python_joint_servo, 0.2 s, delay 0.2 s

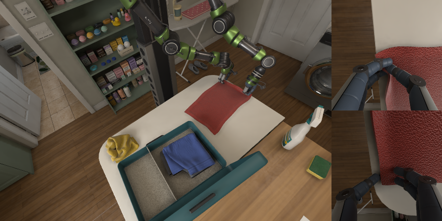R joints -53 24 46 36 -43 121, 376 247 19, 0 0 -100, 2 -100 0, 28, tips 0 -23 145, 12 22 146, -12 22 146. L joints 11 26 44 37 -87 63, 569 250 26, 0 0 -100, -15 -99 0, 0, tips 0 5 144, 12 2 144, -12 -3 146. Torso joints 841. Base. Camera 872 -543 895, -53 27 -81, 60 79 -13
right.servo_j([-0.928, 0.414, 0.809, 0.631, -0.742, 2.106])
right.gripper.move(0.028)
right.move_thumb(0.000, -0.023, 0.145)
right.move_index(0.012, 0.022, 0.146)
right.move_middle(-0.012, 0.022, 0.146)
left.servo_j([0.195, 0.451, 0.773, 0.649, -1.511, 1.091])
left.gripper.move(0.000)
left.move_thumb(0.000, 0.005, 0.144)
left.move_index(0.012, 0.002, 0.144)
left.move_middle(-0.012, -0.003, 0.146)
torso.move(0.841)
base.move(0.000, 0.000, 0.000)

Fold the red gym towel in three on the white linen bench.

right.servo_j([-0.925, 0.402, 0.825, 0.629, -0.748, 2.106])
right.gripper.move(0.019)
right.move_thumb(0.000, -0.018, 0.145)
right.move_index(0.012, 0.017, 0.146)
right.move_middle(-0.012, 0.018, 0.146)
left.servo_j([0.194, 0.452, 0.773, 0.648, -1.512, 1.091])
left.move_thumb(0.000, -0.026, 0.123)
left.move_index(0.012, 0.020, 0.132)
left.move_middle(-0.012, 0.023, 0.131)
